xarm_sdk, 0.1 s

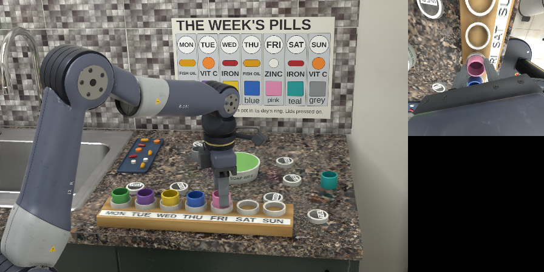R 446 -276 920, 0 0 -100, -92 -39 0, 39. Base. Camera -657 -502 1535, 90 21 -39, 21 -98 -4
arm.set_servo_cartesian([446.4, -275.9, 919.8, -179.9, 0.1, -67.1])
arm.set_gripper_position(300)
base.move(0.0, 0.0, 0.0)

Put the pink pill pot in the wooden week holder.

arm.set_servo_cartesian([446.0, -276.3, 912.4, -179.9, -0.4, -67.1])
arm.set_gripper_position(219)
base.move(0.1, -0.2, 0.0)
